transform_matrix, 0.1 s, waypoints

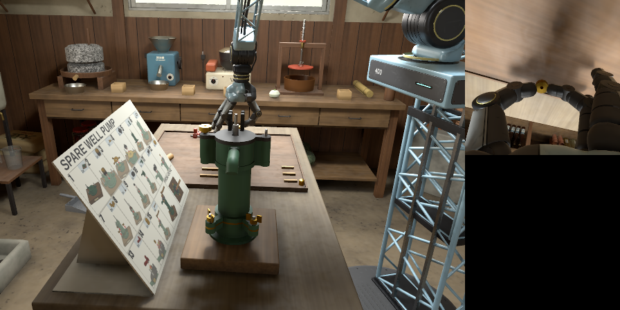R 514 -402 937, 0 0 -100, 100 1 0, 17, tips 0 -22 158, 30 100 175, 0 18 160, -30 100 175. Base. Camera 859 985 1392, -21 -90 -37, -98 21 2
matrix: -0.014 1.000 -0.002 0.514 1.000 0.014 -0.001 -0.402 -0.001 -0.002 -1.000 0.937; gripper: 0.017; thumb: 0.000 -0.022 0.158; index: 0.030 0.100 0.175; middle: 0.000 0.018 0.160; ring: -0.030 0.100 0.175
base: 0.000 0.000 0.000

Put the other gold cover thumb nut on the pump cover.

matrix: -0.014 1.000 -0.003 0.514 1.000 0.014 -0.001 -0.402 -0.001 -0.003 -1.000 0.941; gripper: 0.003; thumb: 0.000 -0.017 0.155; index: 0.030 0.098 0.175; middle: 0.000 0.010 0.156
base: -0.001 0.000 0.000
